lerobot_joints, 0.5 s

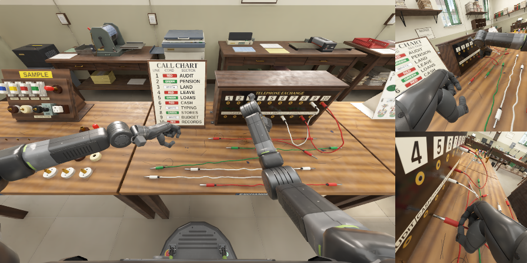R joints 45 9 -14 66 -24 -99 103, 608 -344 67, 30 -4 -95, -12 -99 0, 0, tips 16 37 107, 19 53 109, 7 46 62, -10 43 56, -22 42 51. L joints 72 59 -89 114 80 -19 21, 450 94 155, 1 -52 -85, -77 54 -34, 7, tips 18 -31 106, 18 -63 108, 7 -44 74, -10 -40 66, -22 -39 60. Torso joints 319. Base. Head 0 46. Camera 84 1 610, 68 0 -73, 0 -100 0
{"right_j1.pos": 45.1, "right_j2.pos": 9.5, "right_j3.pos": -14.1, "right_j4.pos": 65.7, "right_j5.pos": -23.7, "right_j6.pos": -99.0, "right_j7.pos": 102.5, "right_grip.pos": 0, "right_thumb_x.pos": 16.4, "right_thumb_y.pos": 37.0, "right_thumb_z.pos": 106.7, "right_index_x.pos": 19.2, "right_index_y.pos": 52.8, "right_index_z.pos": 108.7, "right_middle_x.pos": 6.7, "right_middle_y.pos": 45.6, "right_middle_z.pos": 62.2, "right_ring_x.pos": -10.0, "right_ring_y.pos": 43.4, "right_ring_z.pos": 55.5, "right_little_x.pos": -22.0, "right_little_y.pos": 42.0, "right_little_z.pos": 50.7, "left_j1.pos": 72.2, "left_j2.pos": 59.3, "left_j3.pos": -88.9, "left_j4.pos": 113.5, "left_j5.pos": 79.6, "left_j6.pos": -18.6, "left_j7.pos": 21.3, "left_grip.pos": 7, "left_thumb_x.pos": 17.7, "left_thumb_y.pos": -31.3, "left_thumb_z.pos": 106.3, "left_index_x.pos": 17.9, "left_index_y.pos": -62.9, "left_index_z.pos": 107.7, "left_middle_x.pos": 6.5, "left_middle_y.pos": -43.7, "left_middle_z.pos": 74.4, "left_ring_x.pos": -10.0, "left_ring_y.pos": -40.0, "left_ring_z.pos": 66.1, "left_little_x.pos": -21.5, "left_little_y.pos": -38.8, "left_little_z.pos": 59.9, "t1.pos": 319.1, "forward.pos": 0.0, "left.pos": 0.0, "turn_left.pos": 0.0, "pan.pos": 0.1, "tilt.pos": 45.8}

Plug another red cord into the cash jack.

{"right_j1.pos": 47.7, "right_j2.pos": 9.3, "right_j3.pos": -14.1, "right_j4.pos": 61.5, "right_j5.pos": -22.6, "right_j6.pos": -97.6, "right_j7.pos": 100.1, "right_grip.pos": 0, "right_thumb_x.pos": 18.3, "right_thumb_y.pos": 44.8, "right_thumb_z.pos": 102.8, "right_index_x.pos": 20.3, "right_index_y.pos": 46.4, "right_index_z.pos": 105.0, "right_middle_x.pos": 6.7, "right_middle_y.pos": 45.2, "right_middle_z.pos": 62.6, "right_ring_x.pos": -10.2, "right_ring_y.pos": 42.8, "right_ring_z.pos": 56.0, "right_little_x.pos": -21.5, "right_little_y.pos": 41.5, "right_little_z.pos": 51.2, "left_j1.pos": 72.2, "left_j2.pos": 59.2, "left_j3.pos": -88.9, "left_j4.pos": 113.5, "left_j5.pos": 79.6, "left_j6.pos": -18.6, "left_j7.pos": 21.3, "left_grip.pos": 7, "left_thumb_x.pos": 17.8, "left_thumb_y.pos": -30.7, "left_thumb_z.pos": 106.5, "left_index_x.pos": 17.9, "left_index_y.pos": -62.7, "left_index_z.pos": 107.7, "left_middle_x.pos": 5.8, "left_middle_y.pos": -44.0, "left_middle_z.pos": 74.8, "left_ring_x.pos": -10.1, "left_ring_y.pos": -40.2, "left_ring_z.pos": 65.5, "left_little_x.pos": -21.4, "left_little_y.pos": -38.8, "left_little_z.pos": 59.8, "t1.pos": 319.2, "forward.pos": 0.0, "left.pos": -0.1, "turn_left.pos": 0.0, "pan.pos": 0.1, "tilt.pos": 45.8}
